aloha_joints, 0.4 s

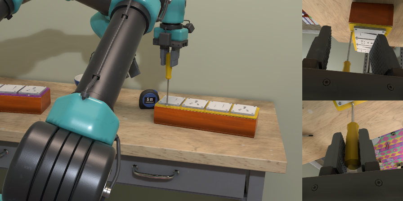R joints -25 62 51 -19 77 -152, 770 19 210, 0 0 -100, 5 -100 0, 20. L joints -4 54 62 13 67 -91, 761 163 147, -4 -53 -85, 100 -2 -4, 57. Camera -400 -595 506, 82 48 -31, 51 -86 3
[-0.071, 0.934, 1.077, 0.229, 1.171, -1.595, 0.60, -0.441, 1.081, 0.888, -0.325, 1.341, -2.645, 0.22]

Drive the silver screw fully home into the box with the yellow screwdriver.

[-0.071, 0.934, 1.076, 0.229, 1.172, -1.595, 0.60, -0.438, 1.086, 0.887, -0.325, 1.339, -2.449, 0.00]
